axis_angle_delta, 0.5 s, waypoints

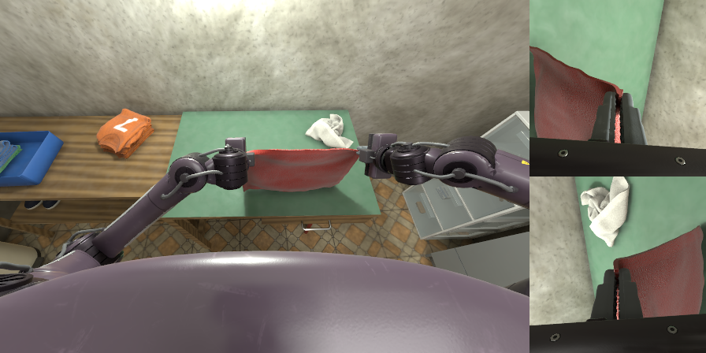R 486 -296 277, 71 2 -71, -71 -2 -71, 3. L 477 71 273, 70 2 -71, 71 2 70, 5. Base. Head 0 60. Camera 121 -2 759, 50 0 -87, 0 -100 0

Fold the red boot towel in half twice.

right position: 2.8 0.1 -2.2; rotation: 0.62 0.79 0.01 0.2; gripper: 0.4
left position: 2.8 0.2 -2.2; rotation: -0.63 -0.60 -0.49 0.1; gripper: 0.6
head: 0.1 0.0
